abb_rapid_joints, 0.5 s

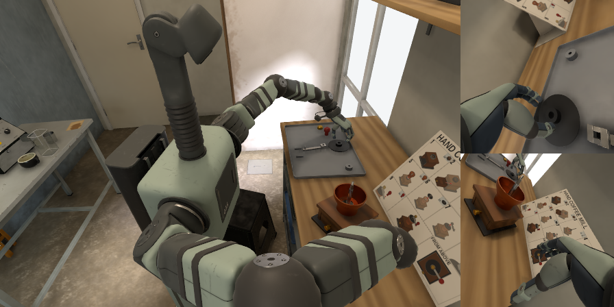R joints 127 25 48 102 23 -12 -62, 522 -39 174, 1 0 -100, 56 83 1, 81, tips 13 -10 103, 18 89 104, 3 90 105, -11 90 102. L joints 120 70 7 52 -2 -46 -83, 454 632 53, 0 0 -100, -95 30 0, 43, tips 13 -12 104, 20 -67 105, 5 -67 105, -8 -34 56. Torso joints 728. Base. Camera 328 -438 780, -30 74 -61, 95 29 -12
T_ROB_R: MoveAbsJ [126.6,25.4,48.3,102.3,23.0,-11.8,-61.8], vmax, fine, tool0;
T_ROB_R: g_MoveTo 80.6;
T_ROB_R: Set_thumb [12.5,-10.4,103.3];
T_ROB_R: Set_index [17.7,89.0,104.3];
T_ROB_R: Set_middle [3.3,89.6,105.3];
T_ROB_R: Set_ring [-10.5,89.9,102.2];
T_ROB_L: MoveAbsJ [120.4,70.3,6.9,52.3,-2.0,-45.6,-83.0], vmax, fine, tool0;
T_ROB_L: g_MoveTo 42.8;
T_ROB_L: Set_thumb [12.9,-11.8,104.4];
T_ROB_L: Set_index [19.9,-67.1,105.3];
T_ROB_L: Set_middle [5.3,-67.2,105.1];
T_ROB_L: Set_ring [-8.2,-33.5,55.7];
Set_torso [727.9];
Set_base [0.0,0.0,0.0];

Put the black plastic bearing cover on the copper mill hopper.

T_ROB_L: MoveAbsJ [116.3,70.9,9.1,52.7,-4.1,-43.6,-82.8], vmax, fine, tool0;
T_ROB_L: g_MoveTo 43.4;
T_ROB_L: Set_thumb [13.0,-11.6,104.4];
T_ROB_L: Set_index [19.9,-67.6,105.3];
T_ROB_L: Set_middle [5.6,-67.4,105.1];
T_ROB_L: Set_ring [-8.2,-33.5,55.0];
Set_base [0.0,0.1,0.0];
